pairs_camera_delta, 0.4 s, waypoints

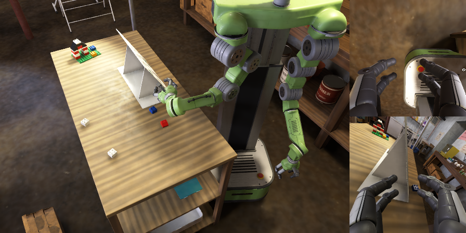R -60 -153 1418, -26 -45 86, 76 -64 -10, 43, tips 19 -29 146, 18 29 147, -18 29 146, -18 -29 146. L 651 340 1615, 2 68 73, -100 4 -2, 49, tips 18 33 146, 18 -33 146, -18 -33 146, -18 33 146. Base. Camera 1865, -2 -68 -73

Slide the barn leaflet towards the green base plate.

R: position x=-12 y=-23 z=+42 rotation rx=+0.0 ry=-0.4 rz=-0.3 grip=-15 thumb thumb_x=+0 thumb_y=+6 thumb_z=-1 index index_x=+0 index_y=-9 index_z=-1 middle middle_x=+0 middle_y=-8 middle_z=-1 ring ring_x=+0 ring_y=+8 ring_z=+0 | L: position x=+0 y=+0 z=+0 grip=+1 thumb thumb_x=+0 thumb_y=+0 thumb_z=+0 index index_x=+0 index_y=-1 index_z=+0 middle middle_x=+0 middle_y=-1 middle_z=+0 ring ring_x=+0 ring_y=+1 ring_z=+0 | base forward=+0 left=+0 turn_left=+0.0
